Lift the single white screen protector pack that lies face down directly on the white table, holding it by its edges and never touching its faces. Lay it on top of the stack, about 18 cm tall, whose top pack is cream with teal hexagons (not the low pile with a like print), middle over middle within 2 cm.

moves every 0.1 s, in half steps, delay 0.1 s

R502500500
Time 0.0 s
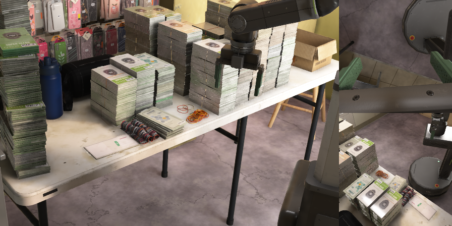C528 R558648575500600500592500461110e627545531

R496502503500496500500
R487504508502490500500
R472508516506480499500
R457514525508468499500
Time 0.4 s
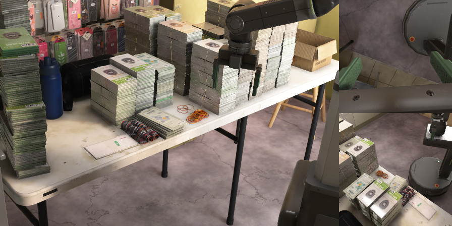C528 R556648576500600501594500466110e625545532

R442520533510458499500
R431524541512450498500
R428528545512444500500
R428530545514442502500
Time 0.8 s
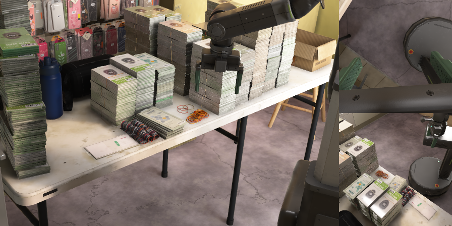C528 R542653584500600509600500500110e612547536

R428530547515442504500
R428530545513442504500
R428532547513442506500
R430534547513442508500
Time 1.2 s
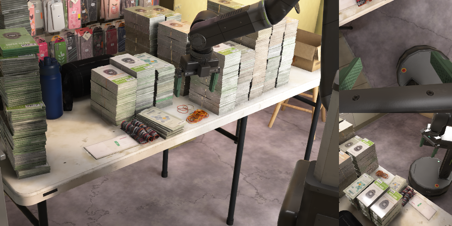C528 R526660594492598517590500543110e597551542

R432534545512442510500
R432534545510442511500
R434538542508444513500
R434540542508442513500
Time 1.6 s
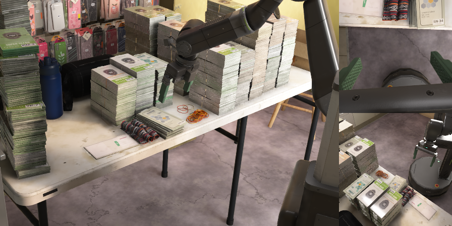C528 R510668604478596518564500577110e586557548

R435542540508442513500
R437544538506442513500
R436546534504442514500
R436548532502442516500
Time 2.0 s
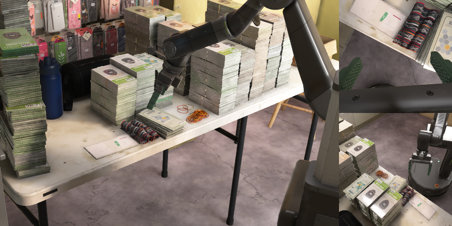C528 R496678612463592509525500597110e575565558

R439552527500442516500
R440556521500442514500
R443560513498442514500
R446562506496442515500
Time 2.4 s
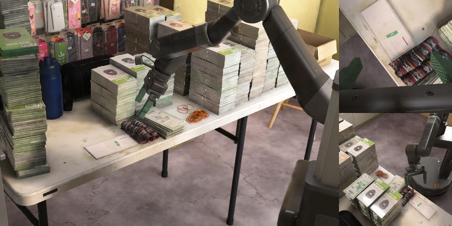C528 R482690618453588491482500598110e564579571

R453558499496448513500
R462552492496456511500
R476540487497466509500
R486526490497478505500
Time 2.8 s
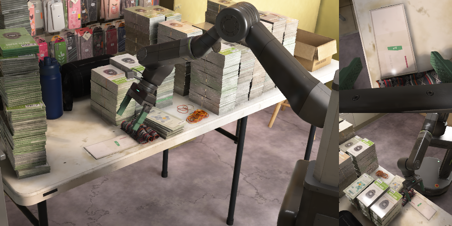C528 R472703617453583470447500585110e555596581

R493512493498488502500
R499504496
hold
hold
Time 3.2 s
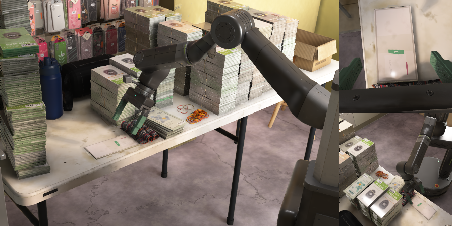C528 R470706616454582466441500580110e552602583

hold
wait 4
R497506494500500500497
R490518489
R481534483
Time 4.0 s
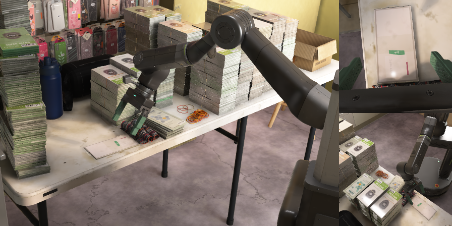C528 R470707615454582466441500581108e552602583

R476546477500500502497
R476546477
R479538483500500500497
R484526488
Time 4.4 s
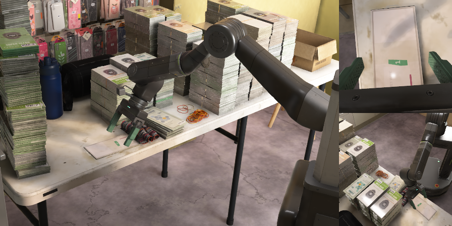C528 R465716611454582466441500581101e548609582

R491518491500500500497
R495510495
R499506496
R500502498
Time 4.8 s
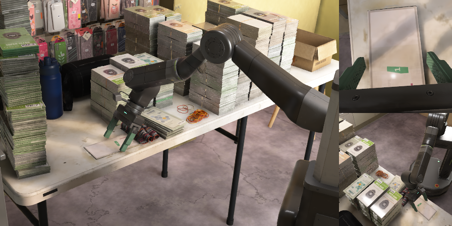C528 R462720610454582466441500580098e545613581

hold
R502498498500500500497
hold
R502498500500500500497
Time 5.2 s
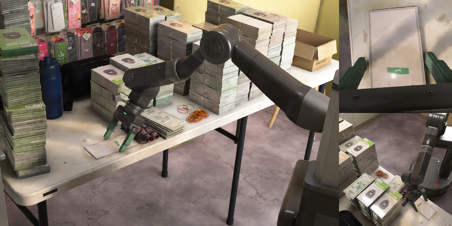C528 R462720609454582466441500580095e545613581

hold
R502500500500500500497
R502498500
R502498500500500502497
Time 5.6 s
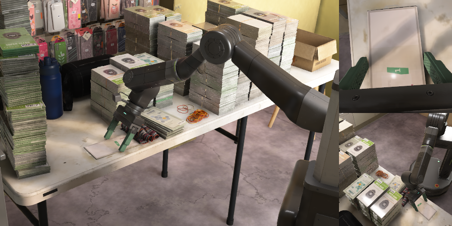C528 R462721609454582466441500580089e545613581

hold
R502498500500500500500
R502498500500500500497
R502492500
R502478500
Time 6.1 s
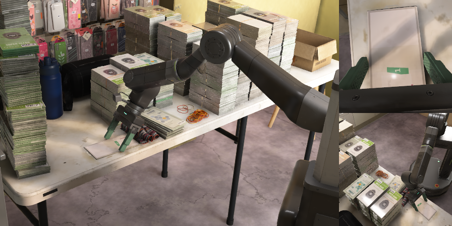C528 R462720609454582466441500580088e545613581

R502456500
R502432498
R500418500
R502416500
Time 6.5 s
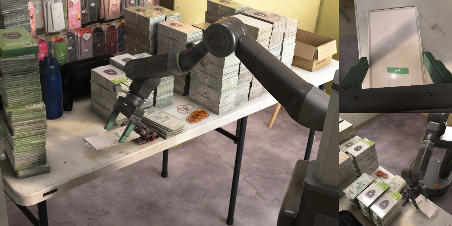C528 R462709609453582466441500581088e547607580

R502428500
R502448500
R502472500
hold
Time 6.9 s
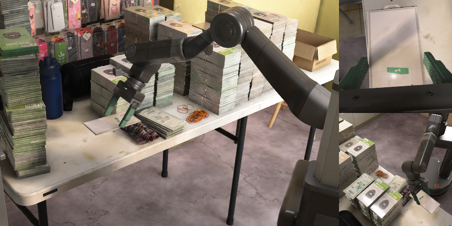C528 R462696609454582466441500581088e551599578

hold
hold
R500482500500504500500
R500464500500512500500
R502438500500522500500
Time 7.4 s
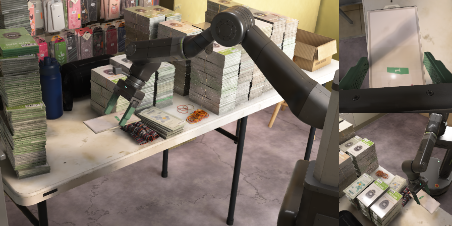C528 R462694610453582466442500581088e551598577

R503416504500530500500
R504400514500536500500
R508400529500540500500
R518412554500540500500
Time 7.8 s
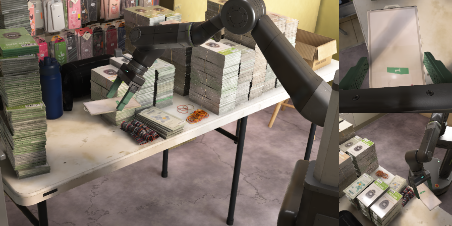C528 R462678611447582477460500592088e558586572

R526432577500540500500
R530460595500540500500
R534480604500540500500
R536494606500540500500
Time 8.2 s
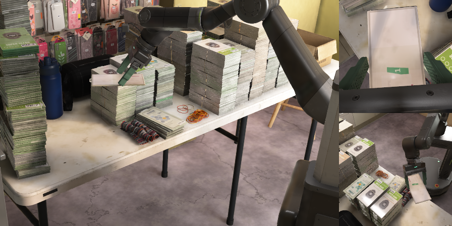C528 R467663627443582494490500599088e565579572

R536498606500540500500
R536498606502540500500
R536498606502540502500
R536500606500540502500
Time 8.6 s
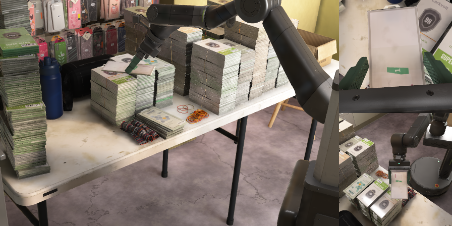C528 R475662650444582511520500598088e567581579

R536500608500540500500
R536498606502540500500
R536498604502540500500
R538498604500540500500
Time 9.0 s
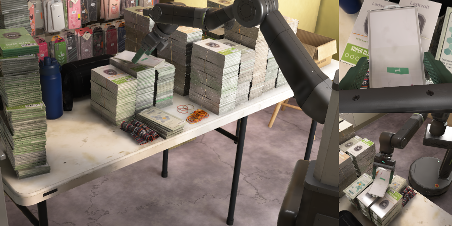C528 R482662674450582528549500587088e567588587

R538502604500538500500
R535512600502528500500
R532528590502518500500
R523546561
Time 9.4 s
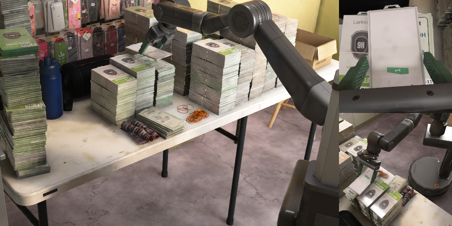C528 R490664697459582540570500572088e565600597

R513554530502504502500
R505544509
R502530500
R502518498
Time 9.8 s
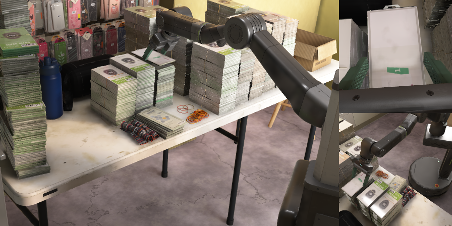C528 R493674706460582542573500568088e565610603

R500510498
hold
hold
R501500496
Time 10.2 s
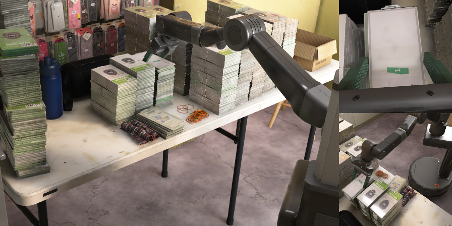C528 R493677706460582542573500568088e565611604

R501500496500500500511
hold
hold
hold
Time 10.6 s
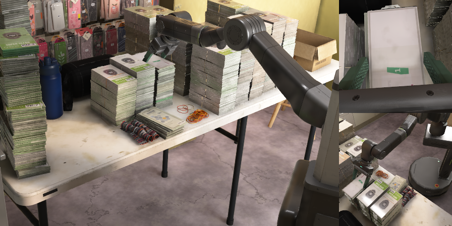C528 R493677706460582542573500568088e565611604

hold
R502498498
R502496498
R503484495
R509468491
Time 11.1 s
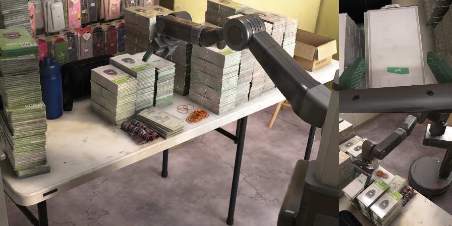C528 R493677706460582542573500568099e565611604

R517442481
R524426474
R529418467
R531426467500500498511
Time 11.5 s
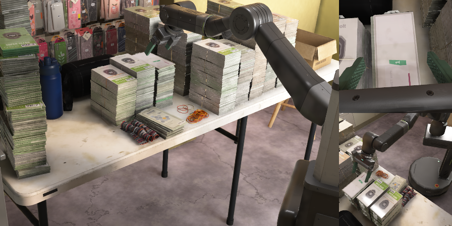C528 R497665702460581542573500568099e568601600

R524444474
R515466481
R509484491
R503492495
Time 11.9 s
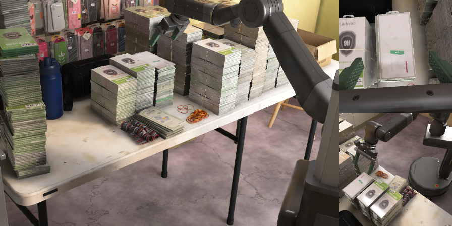C528 R502654697461582542573500568110e572590595

hold
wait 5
R501498496
hold
hold
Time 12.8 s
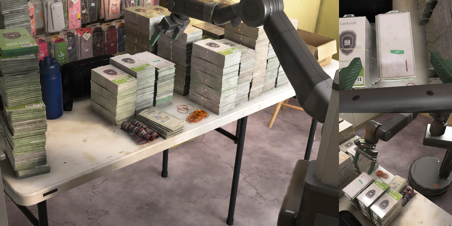C528 R502654697461582542573500568110e573589594

hold
hold
hold
hold
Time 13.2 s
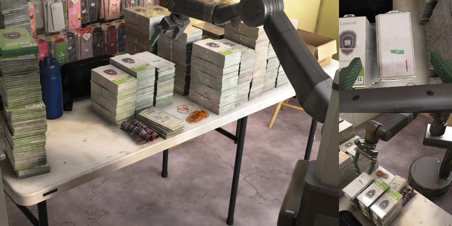C528 R502654697461582542573500568110e573589594

hold
hold
hold
hold
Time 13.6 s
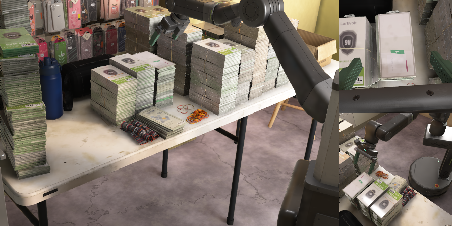C528 R502654697461582542573500568110e573589594

done
